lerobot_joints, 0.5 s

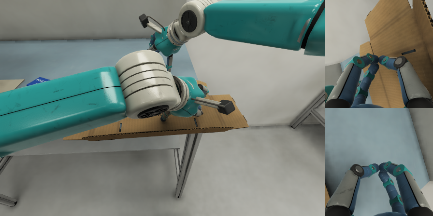R joints 57 8 -52 48 48 -31 93, 648 28 93, 58 51 -64, 66 -75 -1, 4, tips 0 -8 123, 9 0 124, 0 9 123, -99 0 106. L joints 34 10 -63 93 5 -56 99, 435 -84 66, 58 -49 -65, -81 -42 -40, 4, tips 0 9 123, 9 0 123, 0 -9 123, -98 0 106. Torso joints 610. Base. Head 0 46. Camera 157 0 325, 70 0 -72, 0 -100 0
{"right_j1.pos": 56.6, "right_j2.pos": 8.0, "right_j3.pos": -52.2, "right_j4.pos": 47.7, "right_j5.pos": 47.7, "right_j6.pos": -31.3, "right_j7.pos": 93.3, "right_grip.pos": 3, "right_thumb_x.pos": 0.0, "right_thumb_y.pos": -8.4, "right_thumb_z.pos": 123.1, "right_index_x.pos": 9.5, "right_index_y.pos": 0.0, "right_index_z.pos": 123.6, "right_middle_x.pos": 0.0, "right_middle_y.pos": 8.7, "right_middle_z.pos": 123.5, "right_ring_x.pos": -98.8, "right_ring_y.pos": 0.0, "right_ring_z.pos": 106.0, "left_j1.pos": 33.8, "left_j2.pos": 10.2, "left_j3.pos": -63.0, "left_j4.pos": 93.4, "left_j5.pos": 4.5, "left_j6.pos": -55.9, "left_j7.pos": 98.7, "left_grip.pos": 3, "left_thumb_x.pos": 0.0, "left_thumb_y.pos": 8.5, "left_thumb_z.pos": 123.1, "left_index_x.pos": 9.3, "left_index_y.pos": 0.0, "left_index_z.pos": 123.4, "left_middle_x.pos": 0.0, "left_middle_y.pos": -8.9, "left_middle_z.pos": 123.2, "left_ring_x.pos": -98.5, "left_ring_y.pos": 0.0, "left_ring_z.pos": 106.4, "t1.pos": 609.7, "forward.pos": 0.0, "left.pos": 0.0, "turn_left.pos": 0.0, "pan.pos": 0.0, "tilt.pos": 45.9}

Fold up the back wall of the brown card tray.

{"right_j1.pos": 53.4, "right_j2.pos": 9.3, "right_j3.pos": -51.9, "right_j4.pos": 53.8, "right_j5.pos": 41.9, "right_j6.pos": -33.3, "right_j7.pos": 98.0, "right_grip.pos": 3, "right_thumb_x.pos": 0.0, "right_thumb_y.pos": -8.8, "right_thumb_z.pos": 123.0, "right_index_x.pos": 8.7, "right_index_y.pos": 0.0, "right_index_z.pos": 123.2, "right_middle_x.pos": 0.0, "right_middle_y.pos": 8.8, "right_middle_z.pos": 123.0, "right_ring_x.pos": -100.0, "right_ring_y.pos": 0.0, "right_ring_z.pos": 104.8, "left_j1.pos": 32.7, "left_j2.pos": 9.6, "left_j3.pos": -63.4, "left_j4.pos": 90.4, "left_j5.pos": 3.3, "left_j6.pos": -52.9, "left_j7.pos": 98.8, "left_grip.pos": 3, "left_thumb_x.pos": 0.0, "left_thumb_y.pos": 8.4, "left_thumb_z.pos": 122.4, "left_index_x.pos": 8.7, "left_index_y.pos": 0.0, "left_index_z.pos": 122.7, "left_middle_x.pos": 0.0, "left_middle_y.pos": -8.7, "left_middle_z.pos": 122.7, "left_ring_x.pos": -101.0, "left_ring_y.pos": 0.0, "left_ring_z.pos": 103.7, "t1.pos": 609.3, "forward.pos": 0.0, "left.pos": 0.0, "turn_left.pos": 0.0, "pan.pos": -0.1, "tilt.pos": 45.9}
